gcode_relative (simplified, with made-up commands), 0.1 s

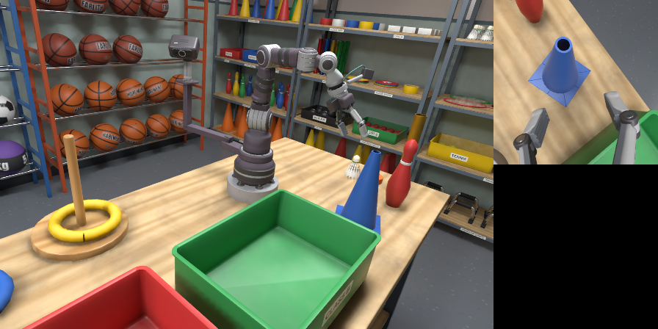R -21 285 289, -35 38 -86, 37 89 25, 57. Camera 754 575 532, -71 -57 -42, -66 75 9

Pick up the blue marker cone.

G91 G1 X-9.6 Y8.5 Z-6.8 A-1.8 B3.8 C4.2 S57.4
